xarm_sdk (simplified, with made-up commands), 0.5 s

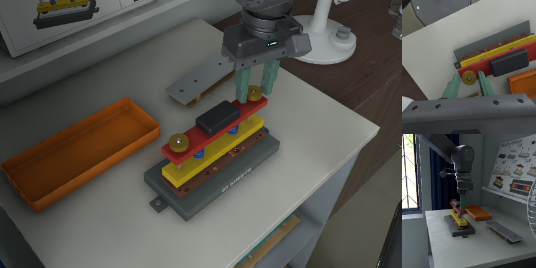R 462 -20 130, 0 0 -100, 52 85 0, 38. Camera 273 478 576, 34 -59 -73, -85 -53 3
arm.set_servo_cartesian([462.4, -19.6, 129.6, -179.9, -0.1, 148.7])
arm.set_gripper_position(292)

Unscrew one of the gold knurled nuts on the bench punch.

arm.set_servo_cartesian([462.7, -19.6, 129.6, -179.8, -0.1, 85.0])
